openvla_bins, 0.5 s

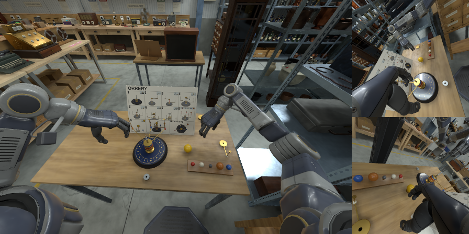R 181 81 645, -1 69 73, -83 40 -39, 63, tips 15 7 124, 24 86 125, 6 85 125, -10 40 66, -21 39 60. L -226 76 440, 0 68 73, -89 33 -31, 58, tips 15 -10 125, 24 -83 125, 6 -84 126, -10 -40 66, -21 -39 60. Base. Camera 1484, 0 -69 -73

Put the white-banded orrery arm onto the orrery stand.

202 154 141 128 126 126 167 128 128 128 128 128 128 128 128 128 128 128 128 128 128 128 129 128 128 128 128 128 156 128 128 128 128 128 128 128 128 128 128 128 128 128 128 128 128 128 128
